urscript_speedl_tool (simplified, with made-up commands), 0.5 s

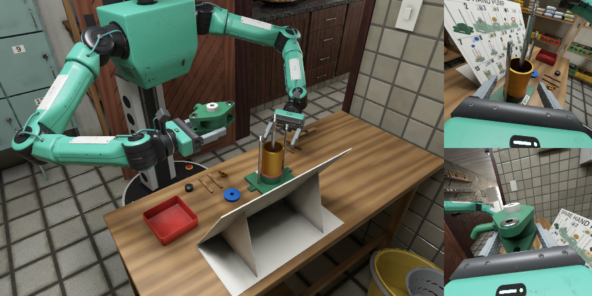R -39 445 720, 83 0 55, 55 1 -83, 76. L 182 628 903, -44 34 -83, -88 1 47, 90. Base. Camera 768, -2 59 81, 100 3 0

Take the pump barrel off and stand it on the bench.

right: speedl(in_tool([-0.001, 0.001, -0.001, 0.00, 0.00, 0.00]), a=5)
right: rq_move(116)
left: speedl(in_tool([0.001, 0.003, 0.112, 0.00, 0.00, 0.00]), a=5)
left: rq_move(47)
set_base([0.000, 0.000, 0.000])
